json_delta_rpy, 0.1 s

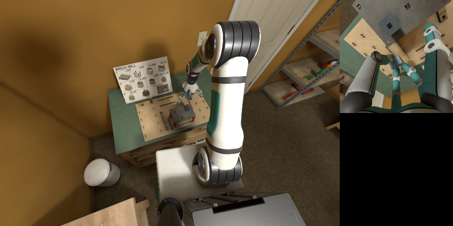R 563 -47 178, 0 -1 -100, 99 17 0, 23, tips 0 -20 147, 91 -30 145, 12 16 146, -11 15 147, -90 -29 145. Base. Camera 10 176 920, 50 -8 -86, -16 -99 0

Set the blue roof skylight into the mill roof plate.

{"arm": {"position": {"x": -14.8, "y": 11.8, "z": 5.2}, "grip": 0.05}}
